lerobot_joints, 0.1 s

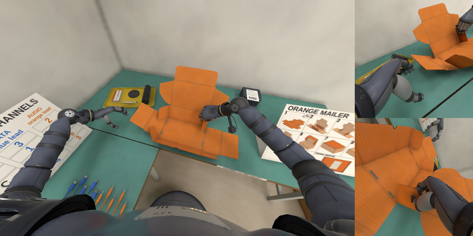R joints 40 37 -46 98 66 -64 -53, 553 -130 83, 35 -7 -93, 7 100 -5, 0, tips 17 50 118, 18 62 125, 4 57 124, -12 55 122, -28 57 109. L joints 3 48 4 90 95 -62 -32, 506 358 93, 6 -48 -88, -88 39 -27, 71, tips 15 -4 124, 21 -90 125, 4 -90 126, -13 -90 122, -28 -92 108. Torso joints 726. Base. Head 5 52. Camera 122 7 631, 62 5 -78, 8 -100 0
{"right_j1.pos": 39.6, "right_j2.pos": 37.3, "right_j3.pos": -45.8, "right_j4.pos": 98.1, "right_j5.pos": 65.5, "right_j6.pos": -63.9, "right_j7.pos": -53.5, "right_grip.pos": 0, "right_thumb_x.pos": 16.9, "right_thumb_y.pos": 49.9, "right_thumb_z.pos": 118.3, "right_index_x.pos": 18.1, "right_index_y.pos": 62.1, "right_index_z.pos": 125.3, "right_middle_x.pos": 4.2, "right_middle_y.pos": 57.1, "right_middle_z.pos": 123.8, "right_ring_x.pos": -12.3, "right_ring_y.pos": 55.3, "right_ring_z.pos": 121.9, "right_little_x.pos": -27.8, "right_little_y.pos": 57.2, "right_little_z.pos": 109.1, "left_j1.pos": 3.4, "left_j2.pos": 47.9, "left_j3.pos": 4.4, "left_j4.pos": 89.5, "left_j5.pos": 95.2, "left_j6.pos": -61.5, "left_j7.pos": -32.3, "left_grip.pos": 74, "left_thumb_x.pos": 15.1, "left_thumb_y.pos": -3.8, "left_thumb_z.pos": 124.2, "left_index_x.pos": 20.7, "left_index_y.pos": -90.0, "left_index_z.pos": 125.1, "left_middle_x.pos": 3.7, "left_middle_y.pos": -90.1, "left_middle_z.pos": 125.5, "left_ring_x.pos": -12.6, "left_ring_y.pos": -90.3, "left_ring_z.pos": 121.6, "left_little_x.pos": -28.0, "left_little_y.pos": -92.2, "left_little_z.pos": 108.2, "t1.pos": 725.6, "forward.pos": 0.0, "left.pos": 0.0, "turn_left.pos": 0.0, "pan.pos": 4.6, "tilt.pos": 51.7}

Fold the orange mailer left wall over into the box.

{"right_j1.pos": 39.0, "right_j2.pos": 36.9, "right_j3.pos": -46.4, "right_j4.pos": 96.5, "right_j5.pos": 65.8, "right_j6.pos": -63.6, "right_j7.pos": -54.8, "right_grip.pos": 0, "right_thumb_x.pos": 18.7, "right_thumb_y.pos": 67.2, "right_thumb_z.pos": 108.7, "right_index_x.pos": 19.6, "right_index_y.pos": 42.8, "right_index_z.pos": 118.3, "right_middle_x.pos": 4.6, "right_middle_y.pos": 50.5, "right_middle_z.pos": 121.0, "right_ring_x.pos": -12.3, "right_ring_y.pos": 55.2, "right_ring_z.pos": 121.9, "right_little_x.pos": -27.8, "right_little_y.pos": 57.2, "right_little_z.pos": 109.1, "left_j1.pos": 3.9, "left_j2.pos": 47.9, "left_j3.pos": 4.1, "left_j4.pos": 89.2, "left_j5.pos": 95.0, "left_j6.pos": -61.6, "left_j7.pos": -32.1, "left_grip.pos": 75, "left_thumb_x.pos": 15.2, "left_thumb_y.pos": -3.6, "left_thumb_z.pos": 124.2, "left_index_x.pos": 20.6, "left_index_y.pos": -89.4, "left_index_z.pos": 125.1, "left_middle_x.pos": 3.7, "left_middle_y.pos": -90.3, "left_middle_z.pos": 125.5, "left_ring_x.pos": -12.5, "left_ring_y.pos": -90.7, "left_ring_z.pos": 121.6, "left_little_x.pos": -28.3, "left_little_y.pos": -92.6, "left_little_z.pos": 108.0, "t1.pos": 724.8, "forward.pos": 0.0, "left.pos": 0.0, "turn_left.pos": 0.0, "pan.pos": 4.6, "tilt.pos": 51.7}
